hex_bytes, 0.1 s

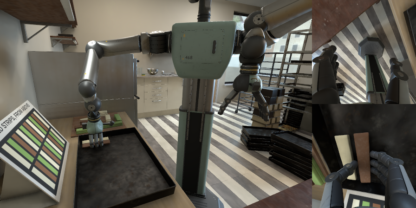R -313 445 795, -8 98 20, 37 21 -90, 30, tips 0 -25 145, 23 23 147, 0 23 147, -23 23 147. L 328 196 588, 0 100 0, -96 0 27, 126, tips 0 76 145, 23 -74 147, 0 -74 147, -23 -74 147. Base. Camera 472, 0 27 96, 100 -2 0

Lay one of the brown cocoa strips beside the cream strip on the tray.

7FC7E47A8800800800BA98007E380080081B80180081A80180081A801800800800800800800000800800800800800800800800800800800800800800800
